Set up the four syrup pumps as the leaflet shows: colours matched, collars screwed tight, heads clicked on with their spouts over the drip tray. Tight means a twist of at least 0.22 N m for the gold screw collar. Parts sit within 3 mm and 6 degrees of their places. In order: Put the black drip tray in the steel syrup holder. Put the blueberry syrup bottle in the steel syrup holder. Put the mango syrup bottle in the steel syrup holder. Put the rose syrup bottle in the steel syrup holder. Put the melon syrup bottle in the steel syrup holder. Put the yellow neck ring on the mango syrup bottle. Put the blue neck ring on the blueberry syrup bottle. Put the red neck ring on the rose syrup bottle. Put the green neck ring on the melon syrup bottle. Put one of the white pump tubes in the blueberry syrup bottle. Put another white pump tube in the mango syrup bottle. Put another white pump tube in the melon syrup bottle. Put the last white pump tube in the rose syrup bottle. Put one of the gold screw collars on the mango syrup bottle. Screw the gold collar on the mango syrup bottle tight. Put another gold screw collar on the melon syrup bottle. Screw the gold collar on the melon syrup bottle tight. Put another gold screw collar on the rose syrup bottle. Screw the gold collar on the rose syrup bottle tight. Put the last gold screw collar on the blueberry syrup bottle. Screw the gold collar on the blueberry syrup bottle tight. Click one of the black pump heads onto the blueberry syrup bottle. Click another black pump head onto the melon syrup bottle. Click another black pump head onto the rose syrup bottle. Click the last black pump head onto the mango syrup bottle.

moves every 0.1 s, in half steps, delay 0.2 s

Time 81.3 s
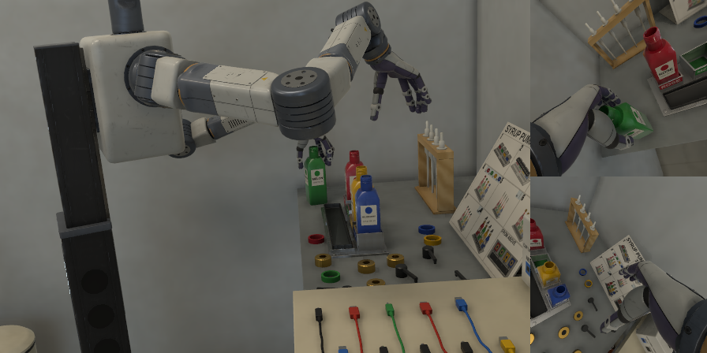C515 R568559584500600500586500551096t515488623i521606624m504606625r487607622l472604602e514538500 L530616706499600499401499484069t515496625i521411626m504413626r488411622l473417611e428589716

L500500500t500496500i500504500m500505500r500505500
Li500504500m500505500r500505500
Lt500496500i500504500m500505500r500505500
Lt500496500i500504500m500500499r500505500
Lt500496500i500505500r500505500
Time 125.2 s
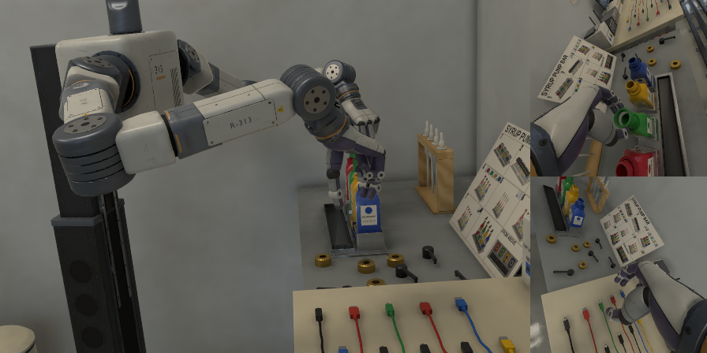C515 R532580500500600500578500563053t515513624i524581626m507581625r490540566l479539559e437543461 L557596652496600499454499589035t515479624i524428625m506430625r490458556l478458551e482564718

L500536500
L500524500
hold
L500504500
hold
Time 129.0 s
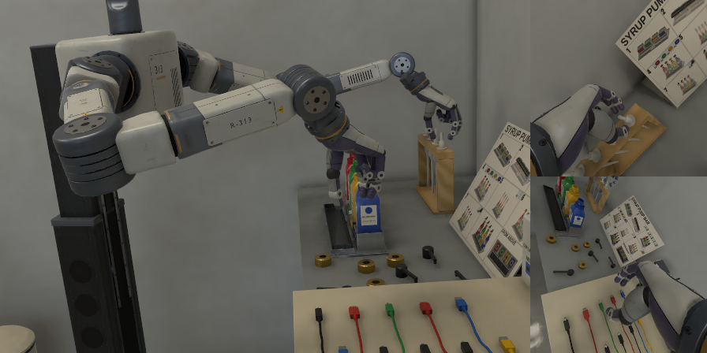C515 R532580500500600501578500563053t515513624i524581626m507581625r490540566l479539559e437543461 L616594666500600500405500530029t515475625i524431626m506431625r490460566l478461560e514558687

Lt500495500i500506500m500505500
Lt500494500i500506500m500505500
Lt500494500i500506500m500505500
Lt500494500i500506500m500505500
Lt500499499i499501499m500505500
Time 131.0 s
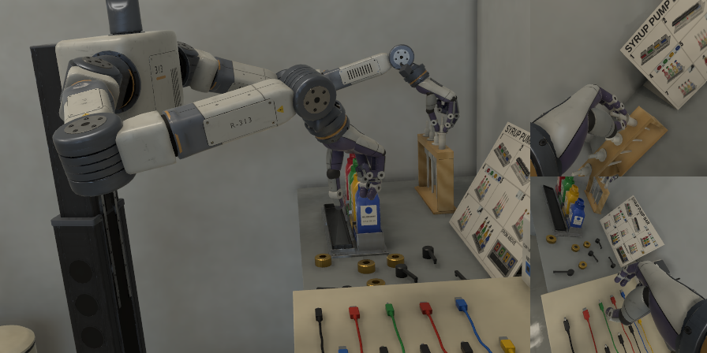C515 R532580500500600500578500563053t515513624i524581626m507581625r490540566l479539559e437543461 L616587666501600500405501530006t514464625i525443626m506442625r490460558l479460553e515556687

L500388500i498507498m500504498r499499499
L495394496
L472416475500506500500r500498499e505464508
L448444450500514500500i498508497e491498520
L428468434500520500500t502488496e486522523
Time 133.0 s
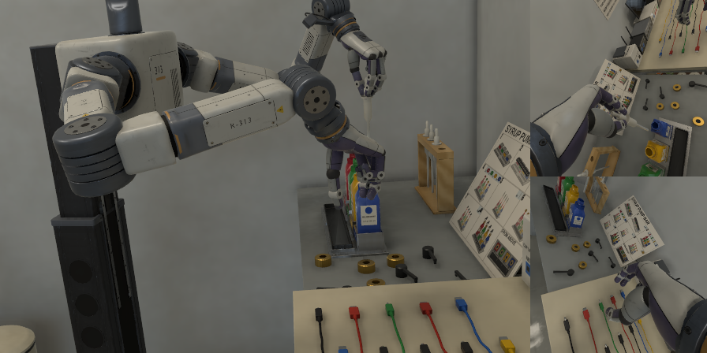C515 R532580500500600501578500563053t515513624i524581626m507581625r490540566l479539559e437544461 L556550609501600500431500572005t515464625i525443626m506443625r490457556l478459551e516556685

hold
hold
L503504501494500501500
L503510501491500501500
L504522502493500500500
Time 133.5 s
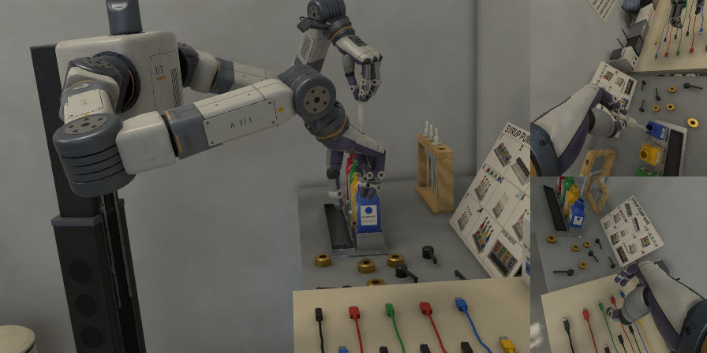C515 R532579500500600500578500563053t515513624i524581626m507581625r490540566l479539559e437544461 L553551607501600500432501573005t515464625i525443626m506443625r490457556l478459551e516557684

L503530501
L500540500t504487496
L500548500
L500568500
L500582500
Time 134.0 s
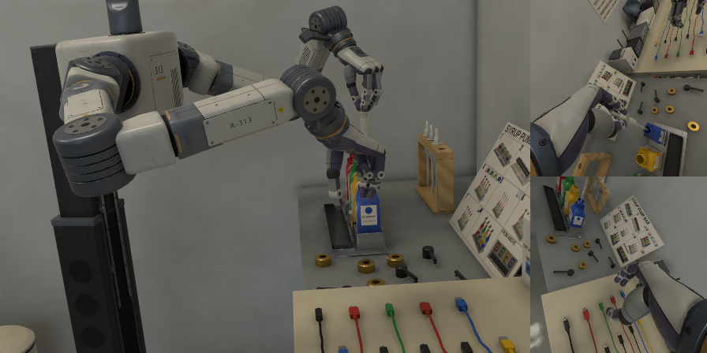C515 R532580500500600501578500563053t515513624i524581626m507581625r490540566l479539559e437544461 L554559607500600495432504573005t515464625i525443626m506443625r490457556l478459551e512562686

L500592500
L500590500
L498576501
L498562501
L500548500t502487496i497510496
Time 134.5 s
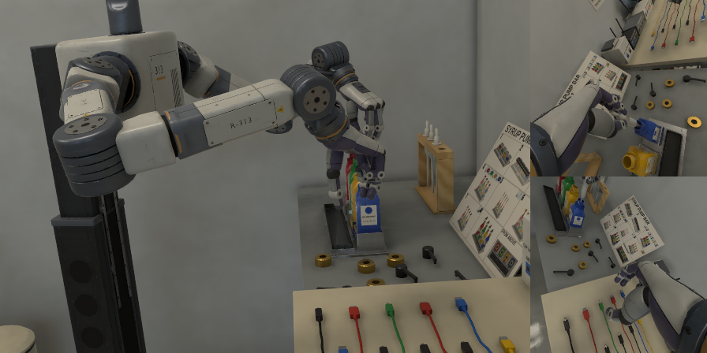C515 R532580500500600501578500563053t515513624i524581626m507581625r490540566l479539559e437544461 L554581607500600495432504573005t515464625i525443626m506443625r490457556l478459551e504572691

L500544500
L500542500
L500536500
L500528500
L500520500
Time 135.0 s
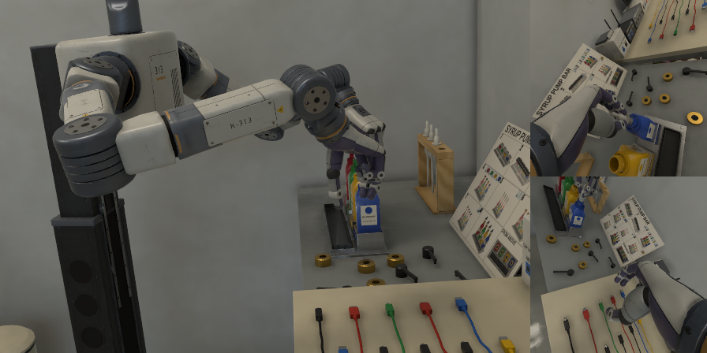C515 R532580500500600501578500563053t515513624i524581626m507581625r490540566l479539559e437544461 L554593607500600495432504573005t515464625i524444626m506443625r490457556l478459551e499577693

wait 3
Lt502490497i498507497m500503498
Lt501497499i499502499m500501499
L500498500t500501500i500499500m500499500
L500490500t500503500i500497500m500497500
L500466500t500505500i500495500m500495500
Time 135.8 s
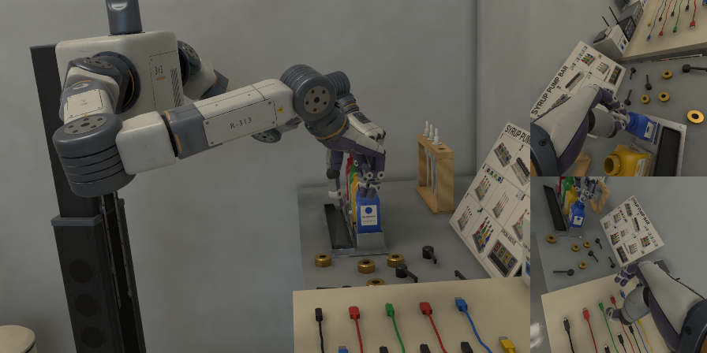C515 R532580500500600500578500563053t515513624i524581626m507581625r490540566l479539559e437544461 L554596607501600495432504573006t515464625i524443626m506443625r490457556l478459551e497579693

L505440504t500516499i501485499m500482500r500500503l500501501
L521432522500494500500t500516499i499483499r500501504l500502505
L539440544501488502500t500511499i499487499m500489500r500502507l500501504
L555462565501478502500i499495500r499501504l500501503
L569478580501470502500r499499504l501500502
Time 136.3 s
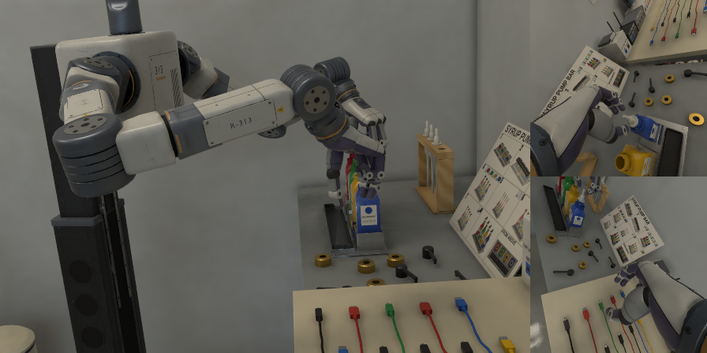C515 R532580500500600501578500563053t515513624i524581626m507581625r490540566l479539559e437544461 L556586609501600495431504572034t515478624i525430625m506428625r490458558l478460553e501575693

L572494585503470501500r500500502
L572498585503474501500r500500502l501500502
L573500587502476499500l500500502
L576498587502476499500r500501501
L573500587503476501500r500501501l500500502
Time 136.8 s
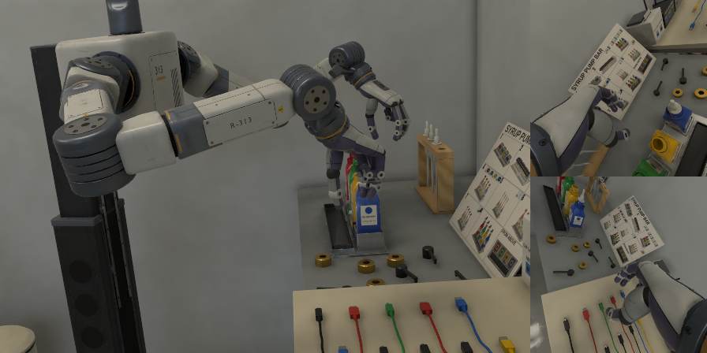C515 R532579500500600500578500563053t515513624i524581626m507581625r490540566l479539559e437544461 L572581629500600497416502554042t514482624i524424625m506425625r490459564l479460557e501569698

L572500585503476501500
L575500586502476499500r500500501
L575498586502476499500r500500501
L573500584502474499500
L573502584502474499500
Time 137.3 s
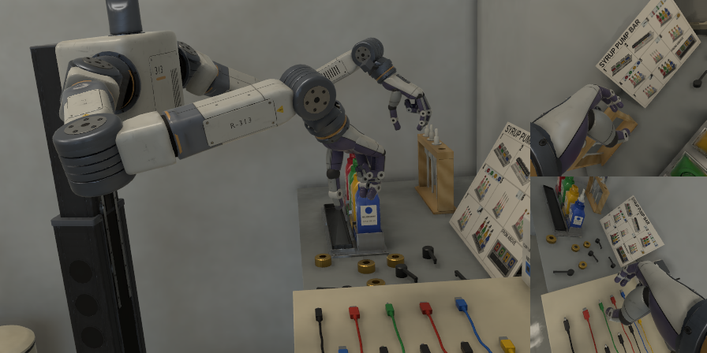C515 R532580500500600500578500563053t515513624i524581626m507581625r490540566l479539559e437544461 L592580652500600498406501535042t514482624i524424625m506425625r490460565l478461560e503564699

L573504584503470501500
L569506580503470501500
L558514567503476498500
L544522548503486498500
L523518526
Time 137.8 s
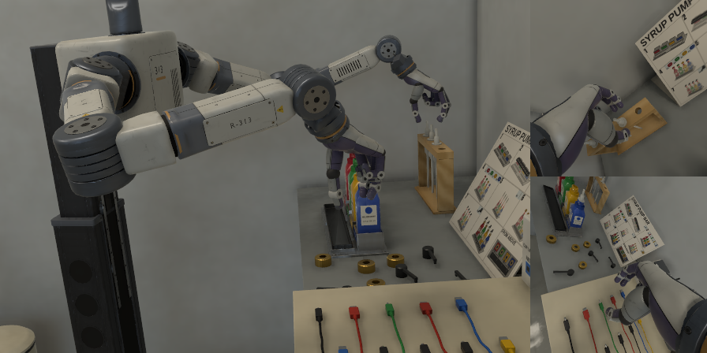C515 R532579500500600500578500563053t515513624i524581626m507581625r490540566l479539559e437544461 L611581674499600499401499510042t514482624i524424625m506425625r490460566l479460560e511557693

L507506507
hold
hold
L499520498t501496500i500505500m500504500
L498540497
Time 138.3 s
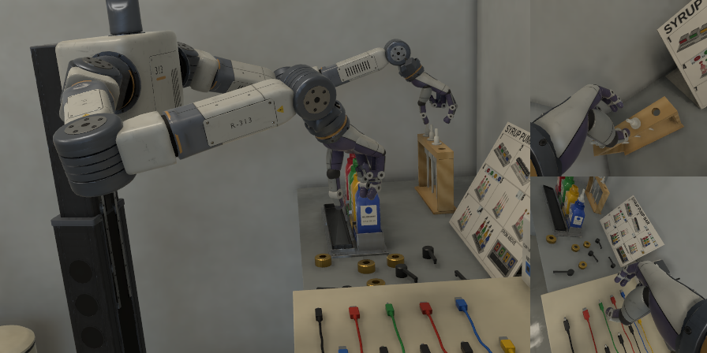C515 R532579500500600500578500563053t515513624i524581626m507581625r490540566l479539559e437544461 L617584681500600500400500504042t514482624i524424625m506425625r490460566l479460560e513555690

L498552497i500505500m500504500
L500554500t500497500i500505500m500504500
L500544500t500497500i500505500m500504500
L500530500i500505500m500504500
Lt500497500i500505500m500504500
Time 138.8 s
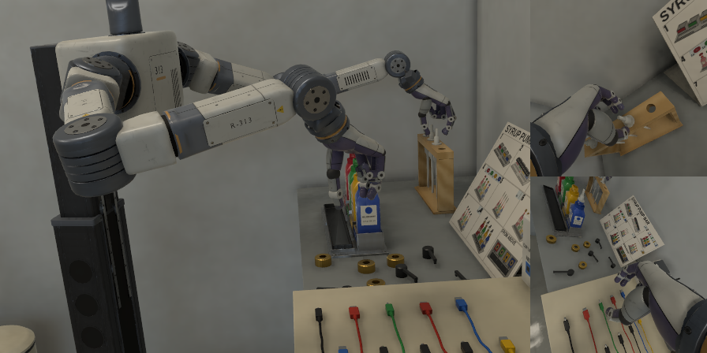C515 R532580500500600501578500563053t515513624i524581626m507581625r490540566l479539559e437544461 L617594681500600500400500504033t515478624i524430625m506429625r490460566l479460560e512559690

L500504500t500497500i500505500m500504500
Lt500497500i500505500m500504500
Lt500497500i500505500m500504500
Lt500497500i500505500m500504500
Lt500496500i500505500m500504500
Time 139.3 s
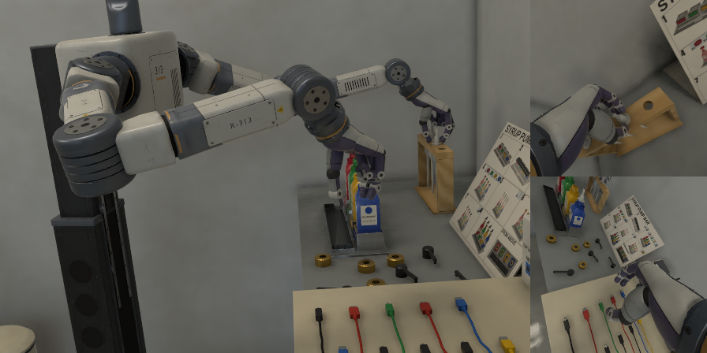C515 R532580500500600500578500563053t515513624i524581626m507581625r490540566l479539559e437544461 L617598681500600500400500504021t515474624i524438625m506436625r490460566l479460560e512560690

Lt500496500i500506500m500504500
Lt500496500i500506500m500504500
Lt500496500i499501499m500505500
Lt500496500m500505500
Lt499500500i499501499m501500500
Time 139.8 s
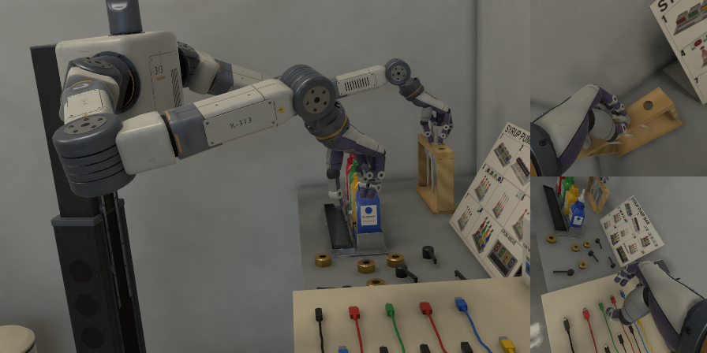C515 R532580500500600500578500563053t515513624i524581626m507581625r490540566l479539559e437544461 L617598681500600500400500504010t515469624i524445626m506442625r490460566l479460560e512560690

Lt500496499i499506499m500501499r500500499l500500499
Lt500492498i499508499m500503498r500500497l500500497
Ll501500497
Lt500492498m500504498r500500497
Lt501492498r500500497l501499498
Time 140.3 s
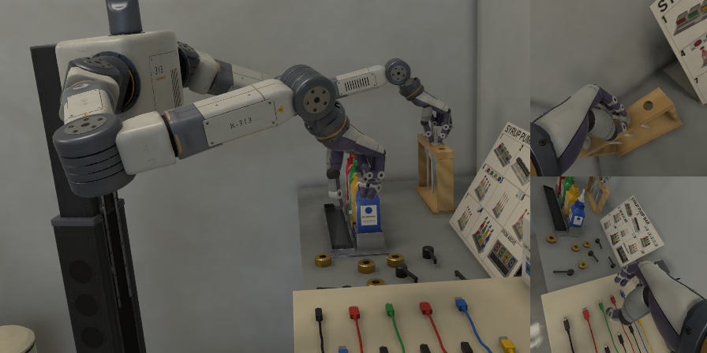C515 R532580500500600501578500563053t515513624i524581626m507581625r490540566l479539559e437544461 L617597681500600500400500504008t515468624i524447626m506443625r490460565l478460559e512560690

Ll500500498
Lm499504498r500500497l500500498
Lr500500497l500500498
Lt501491497l500499498
Lr500499497l500499498
Li499506498m500505498l500499498
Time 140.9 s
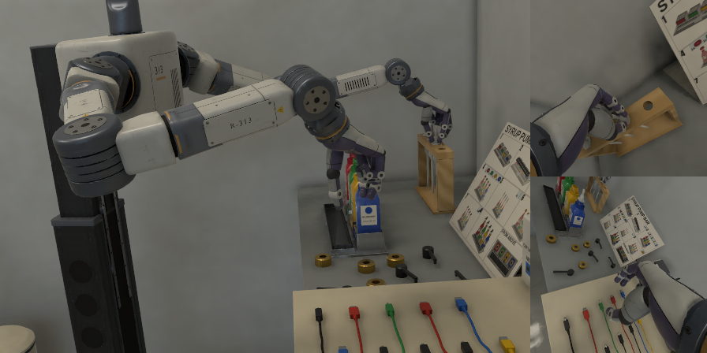C515 R532580500500600501578500563053t515513624i524581626m507581625r490540566l479539559e437544461 L617598680500600500400500504006t515467624i524447626m506444625r490460559l479460554e512560690

Ll500499498
L500484500r500499499
L500456500t501490498
L500426500r500499499
L500404500t501490497r499499499e510458508
L500390500i498506498e513448506
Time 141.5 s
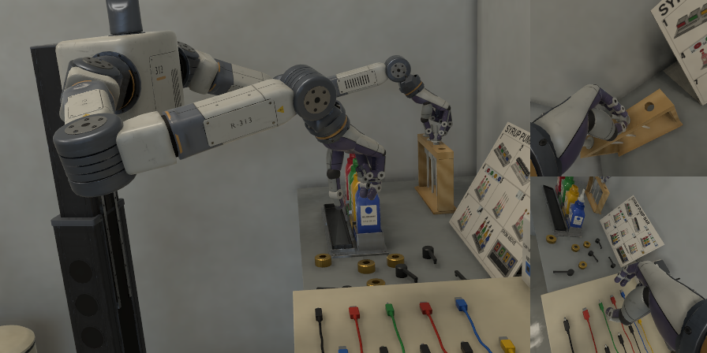C515 R532580500500600500578500563053t515513624i524581626m507581625r490540566l479539559e437544461 L617594681500600500400500504006t515467624i525448626m506444625r490458557l478458551e512559690

L500390500500500500500
L499392498r500499500
L500390500
L488402489500504500500
L465428470500512500500
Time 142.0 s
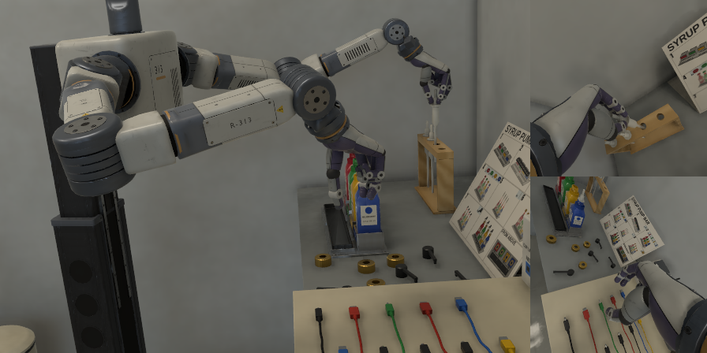C515 R532579500500600500578500563053t515513624i524581626m507581625r490540566l479539559e437543461 L617567681500600500400500504005t515467624i525448626m506444625r490457556l478458551e516547690

L443454453500520500500
L428476441500530500500
L420490437501534502500
L417496431499532503500
L416496430498530501500
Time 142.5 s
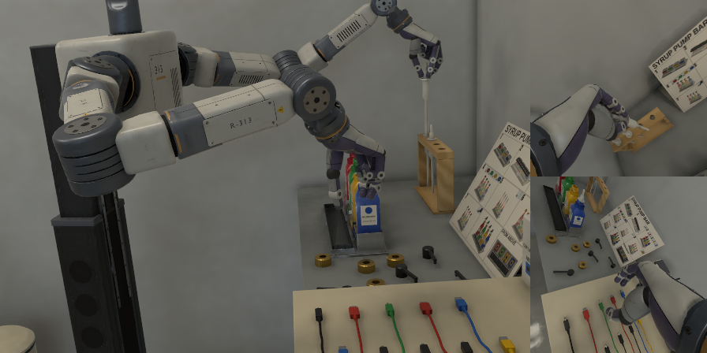C515 R532579500500600501578500563053t515513624i524581626m507581625r490540566l479539559e437543461 L606549672501600500402501517005t515467624i525448626m506444625r490457556l478458551e515544694

L413498429498530501500e477522524
L414500431499528503500
L414500431499528503500t502489497m500506497
L415498428499528503500
L415498428499530503500
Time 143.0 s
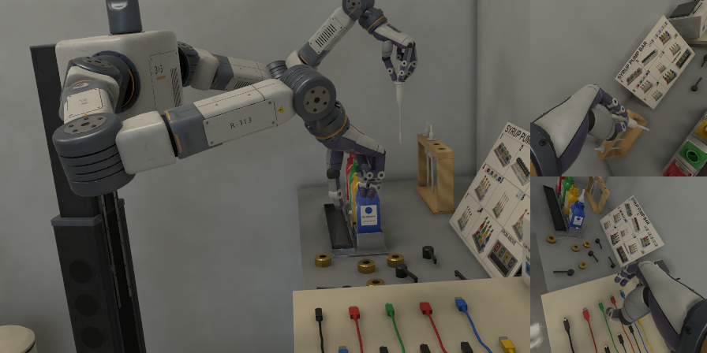C515 R532580500500600501578500563053t515513624i524581626m507581625r490540566l479539559e437543461 L586548656501600500409501541005t515467624i525448626m506444625r490457556l478458551e509551700

L416500430498532501500
L421504434498534501500
L432510444499530503500
L445520454499520503500
L463520467498512501500
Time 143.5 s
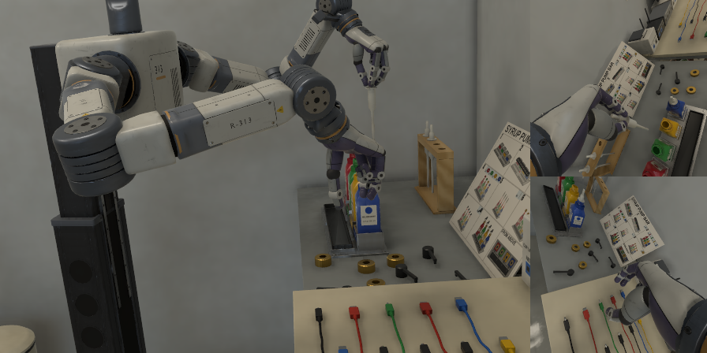C515 R532580500500600501578500563053t515513624i524581626m507581625r490540566l479539559e437543461 L562548636501600500425501566005t515467624i525448626m506444625r490457556l478458551e507555700

L483510485
hold
hold
L500500500499500503500
L500500500
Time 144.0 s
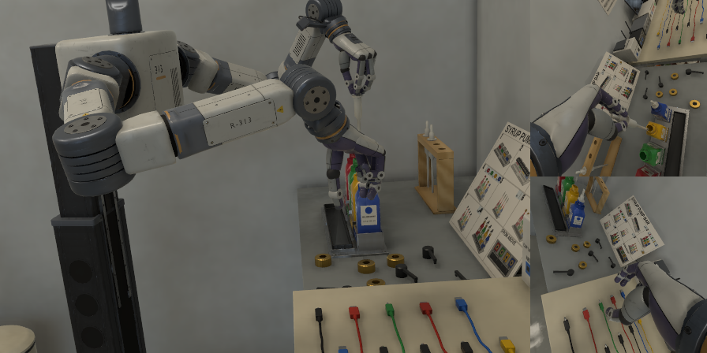C515 R532579500500600501578500563053t515513624i524581626m507581625r490540566l479539559e437543461 L554551629501600500432501573005t515467624i525448626m506444625r490457556l478458551e507558699

hold
L500502500499500498500
L501508497497500499500
L501516497496500500500
L501524497
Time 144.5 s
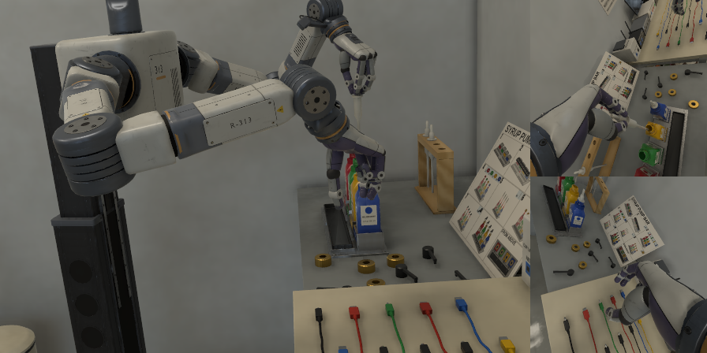C515 R532580500500600501578500563053t515513624i524581626m507581625r490540566l479539559e437543461 L554551629500600499432500573005t515467624i525448626m506444625r490457556l478458551e507558699

L500534500
L500542500
L500556500
L500576500
L500590500
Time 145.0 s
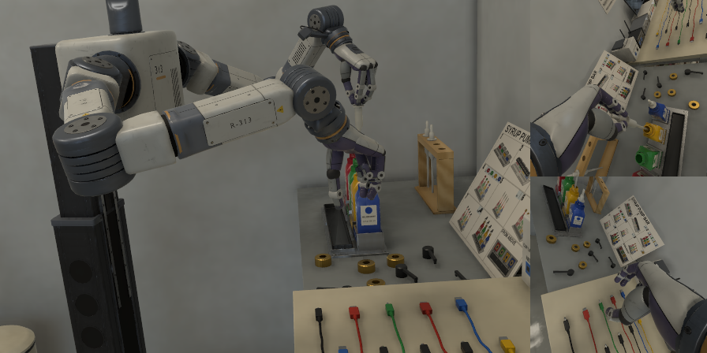C515 R532580500500600501578500563053t515513624i524581626m507581625r490540566l479539559e437543461 L554558629500600498432502573005t515467624i525448626m506444625r490457556l478458551e503562700

L500592500
L500584500
L500568500
L500554500
L500546500
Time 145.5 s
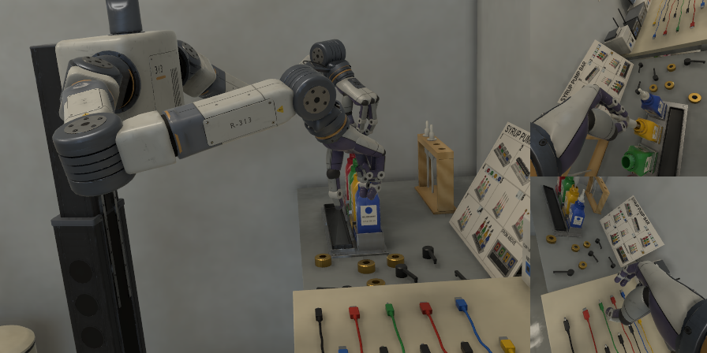C515 R532579500500600501578500563053t515513624i524581626m507581625r490540566l479539559e437543461 L554580629500600498432502573005t515467624i525448626m506444625r490457556l478458551e494571704

L500542500
L500540500
L500532500
L500524500
L499516498
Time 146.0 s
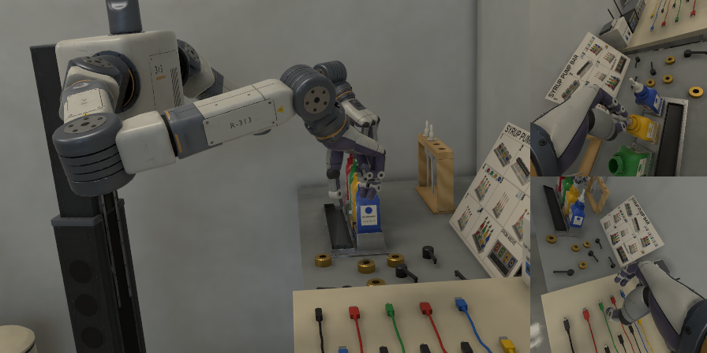C515 R532580500500600501578500563053t515513624i524581626m507581625r490540566l479539559e437543461 L554593629500600497432502573005t515467624i525448626m506444625r490457556l478458551e489575705

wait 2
Lt502492498i498505498m500504499
L500500500t501497499i499502499m500501499
L500498500t500501500i500499500m500499500
L500492500t500503500i500497500m500497500
L500468500t500505500i500494500m500495500
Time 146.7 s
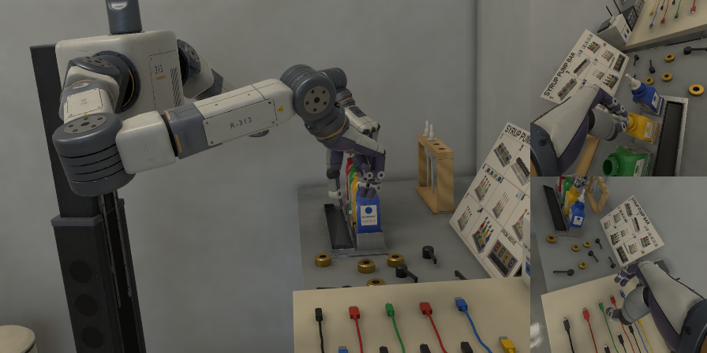C515 R532580500500600500578500563053t515513624i524581626m507581625r490540566l479539559e437543461 L554596628500600498432502573006t515467624i524448626m506444625r490457556l478458551e487576705

L503442505500498500500t500517500i500479500m500482500r500502503l501502502
L515432521500492500500t500515500i500479499m500483500r500501503l501503503
L529438539500486500500t500508500i499484499m500488500r500502507l500502505
L538460549500476500500r500500504l500501504
L544480555500466500500r500501503
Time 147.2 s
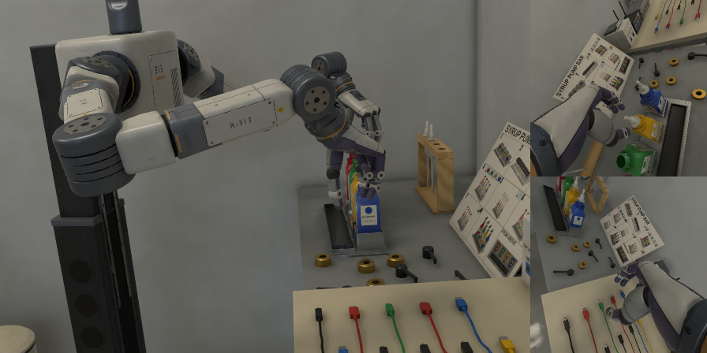C515 R532580500500600501578500563053t515513624i524581626m507581625r490540566l479539559e437543461 L556585631500600498429502571040t515483624i524428626m506426625r490458559l479461553e491573706

L548494562503464501500r500500502l501500502
L556496571503462501500r500500502l501500502
L560498578500464500500r500500502
L565500585500462500500r500500502l500500502
L565500585502464499500
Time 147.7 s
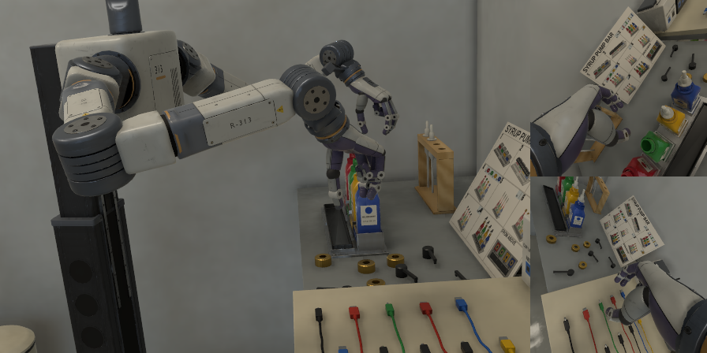C515 R532579500500600501578500563053t515513624i524581626m507581625r490540566l479539559e437543461 L567580645500600498413501550042t515482624i524424625m506425625r490459564l479461558e492568708

L566500584502464499500r500501501
L567500585502464499500
L566500584503464501500
L566500584503464501500
L566500584502462499500
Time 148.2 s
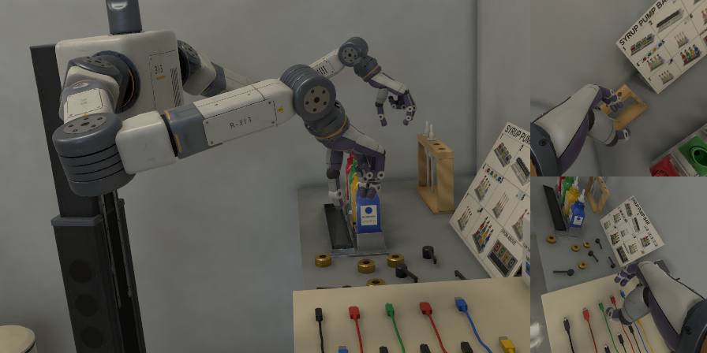C515 R532579500500600500578500563053t515513624i524581626m507581625r490540566l479539559e437543461 L585580668500600498402500518042t515482624i524424625m506425625r490460566l478461560e494565709

L566500584502462499500
L566500584502464499500
L560502578502464499500
L557502573502462499500
L551504563502464499500
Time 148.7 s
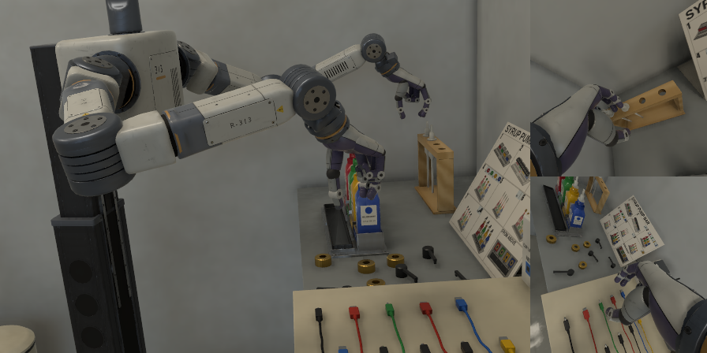C515 R532579500500600500578500563053t515513624i524581626m507581625r490540566l479539559e437543461 L604580692500600499402499482042t515482624i524424625m506425625r490460566l478461560e502560703

L547506556504466500500
L540514548504474500500
L534520540502484499500
L520516525502492499500
hold
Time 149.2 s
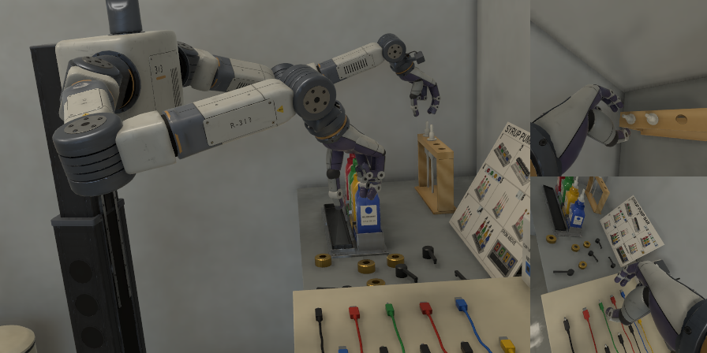C515 R532580500500600500578500563053t515513624i524581626m507581625r490540566l479539559e437543461 L615583708499600500411499455042t515482624i524424625m506425625r490460566l478461560e512552694

hold
hold
L503518501t500495500i500504500m500505500
L504540502499502498500
L503554501t500495500i500504500m500505500
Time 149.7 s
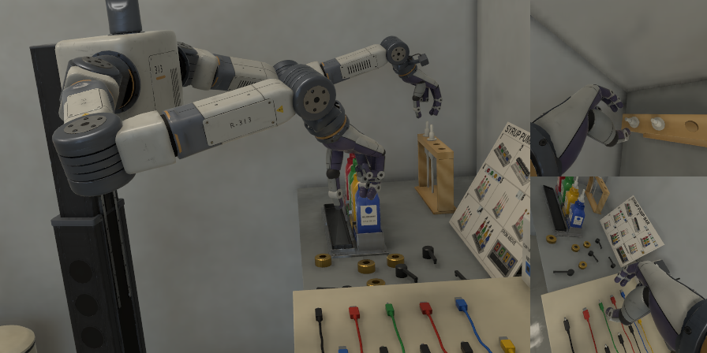C515 R532579500500600500578500563053t515513624i524581626m507581625r490540566l479539559e437543461 L617584710500600500412500453042t515482624i524424625m506425625r490460566l478461560e514550691

L501556502t500496500i500504500m500505500
L500544500t500496500i500504500m500505500
L500530500t500496500i500504500m500505500
L500514500t500496500i500504500m500505500
L500504500t499496500i500504500m500505500
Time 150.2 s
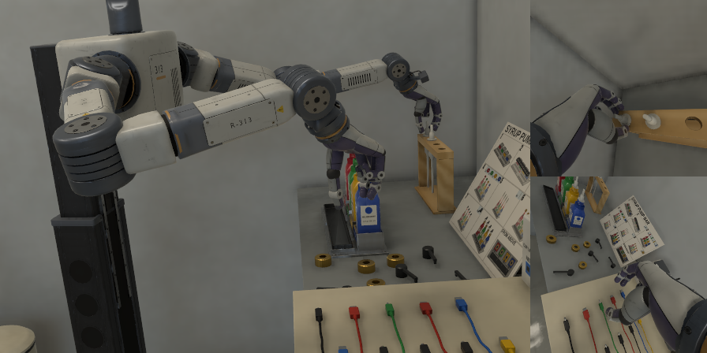C515 R532580500500600500578500563053t515513624i524581626m507581625r490540566l479539559e437543461 L618596710500600500411500454027t516475624i524431625m506433625r490460566l478461560e514554690

Lt499496500i500504500m500505500
Lt500496500i500504500m500505500
Lt500496500i500504500m500505500
Lt500495500i500504500m500505500
Lt500495500i500504500m500505500
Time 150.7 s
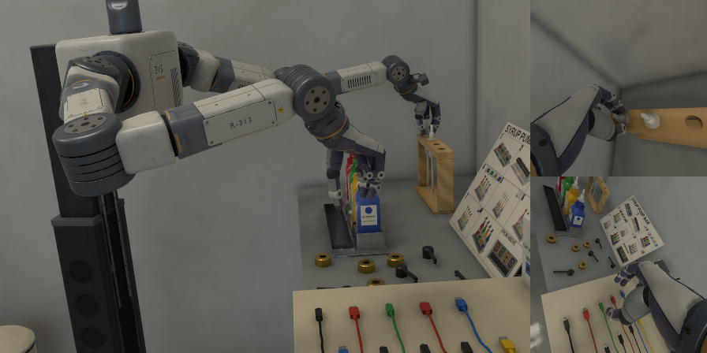C515 R532579500500600500578500563053t515513624i524581626m507581625r490540566l479539559e437543461 L618598710500600500411500454015t515469624i524437625m506441625r490460566l478461560e514555690

Lt500500499i500505500m500500499
Lt500501499i500505500
Li500505500
Lt500499500i500500499
Lt500494499i499501499m500503499r500500499l501500499
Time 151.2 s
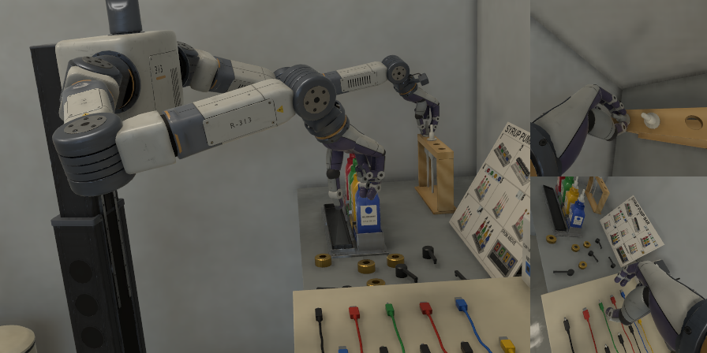C515 R532580500500600500578500563053t515513624i524581626m507581625r490540566l479539559e437543461 L618598710500600500411500454010t515468624i524443626m506442625r490460566l478461560e514555690

Lt501492498i499502499r500500497l501500497
Lt501494498
Lt500494499i499504499m500504499r500500497l501500497
Lt500494498r500500497l501500497
Lt500493498
